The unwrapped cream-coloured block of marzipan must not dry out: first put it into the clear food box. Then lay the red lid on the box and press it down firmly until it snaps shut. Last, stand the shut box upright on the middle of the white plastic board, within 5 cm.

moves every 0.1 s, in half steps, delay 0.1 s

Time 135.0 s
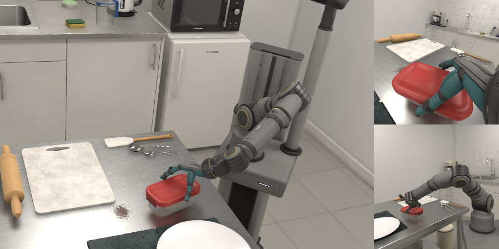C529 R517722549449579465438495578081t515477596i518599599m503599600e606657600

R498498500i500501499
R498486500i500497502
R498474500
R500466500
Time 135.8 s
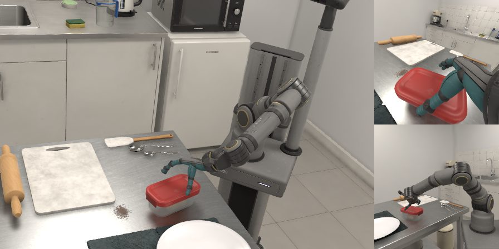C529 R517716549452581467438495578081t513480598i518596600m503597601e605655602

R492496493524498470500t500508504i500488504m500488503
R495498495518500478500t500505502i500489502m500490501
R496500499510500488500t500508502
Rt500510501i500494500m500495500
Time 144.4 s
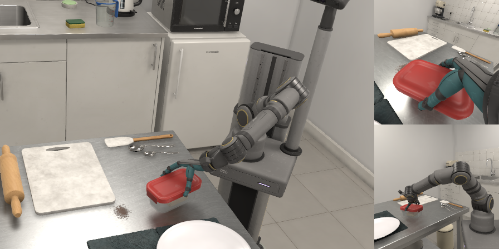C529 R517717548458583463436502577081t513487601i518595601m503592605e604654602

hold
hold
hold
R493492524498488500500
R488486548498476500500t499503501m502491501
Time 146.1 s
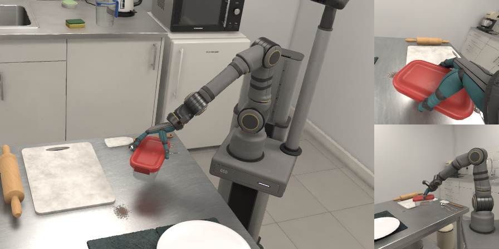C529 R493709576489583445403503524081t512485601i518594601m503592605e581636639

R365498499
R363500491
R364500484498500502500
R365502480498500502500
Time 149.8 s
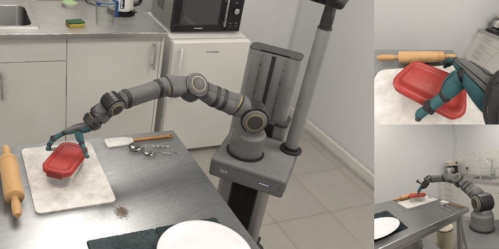C529 R431715572491583444402503521081t513475594i518604594m503605595e527675638

R569428536
R579436536
R579444534
R566456529e554444542
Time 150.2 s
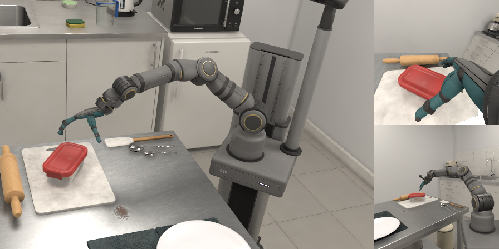C529 R440703578490582444402503521081t513474594i518604594m503605595e535661647

R549468520
R529482512
hold
hold
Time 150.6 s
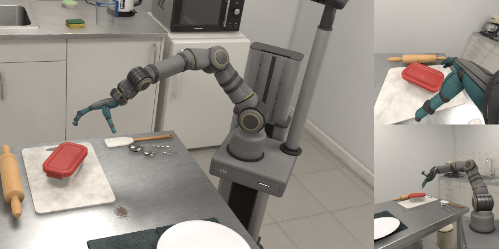C529 R449697583490583444402503521081t513474594i518604594m503605595e543653652

hold
hold
hold
hold
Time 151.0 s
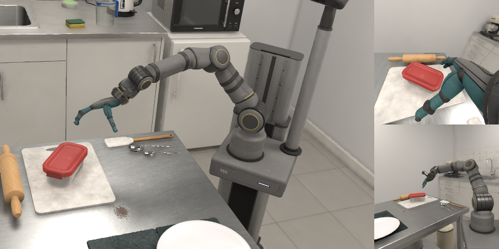C529 R450696583491583445402503521081t513474594i518604594m503605595e543653653

hold
hold
hold
hold
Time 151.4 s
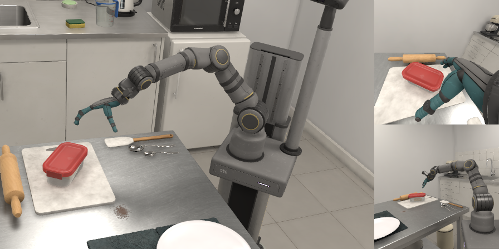C529 R450696583491583445402503521081t513474594i518604594m503605595e543653653

done
